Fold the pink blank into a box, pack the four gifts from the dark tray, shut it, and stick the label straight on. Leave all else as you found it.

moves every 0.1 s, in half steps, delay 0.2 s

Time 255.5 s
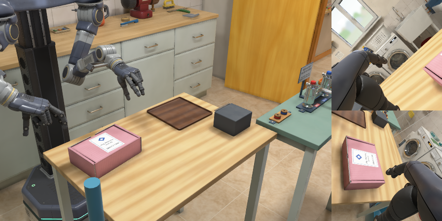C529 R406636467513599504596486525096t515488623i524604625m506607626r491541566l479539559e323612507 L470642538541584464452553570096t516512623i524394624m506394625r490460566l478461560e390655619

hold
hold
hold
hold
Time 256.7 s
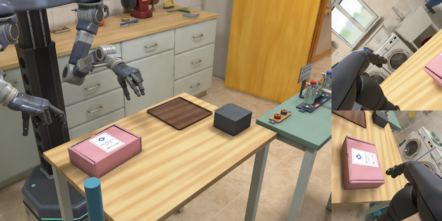C529 R406636468513599504596487525096t515488623i524604625m506607626r491541566l479539559e323612507 L470642538541584464452553570096t516512623i524394624m506394625r490460566l478461560e390655619

done
